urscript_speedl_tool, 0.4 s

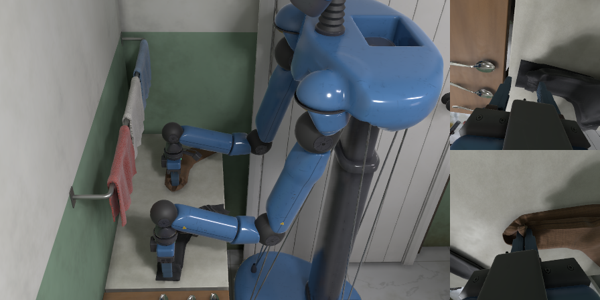R -165 1215 1357, 0 100 -3, -3 3 100, 7. L -151 1179 934, 0 100 0, -3 0 100, 55. Base. Camera 2014, 1 62 79, 100 -2 0

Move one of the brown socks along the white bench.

speedl(in_tool([0.001, 0.017, -0.041, 0.49, 0.01, 0.00]), a=5) # right
rq_move(244) # right
speedl(in_tool([0.000, 0.000, 0.000, 0.00, 0.00, 0.00]), a=5) # left
rq_move(106) # left
set_base([0.000, 0.000, 0.000])
